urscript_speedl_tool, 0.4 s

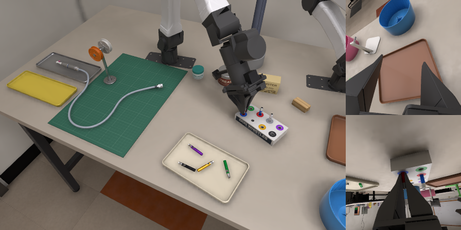R 173 564 518, 35 79 -50, 81 0 58, 7. L 455 483 432, -27 57 -78, -53 59 61, 75. Camera 602, -5 74 67, 100 6 0

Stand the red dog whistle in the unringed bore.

speedl(in_tool([-0.003, 0.000, -0.006, 0.00, 0.01, 0.00]), a=5) # right
rq_move(255) # right
speedl(in_tool([0.000, 0.000, 0.000, 0.00, 0.00, 0.00]), a=5) # left
rq_move(0) # left
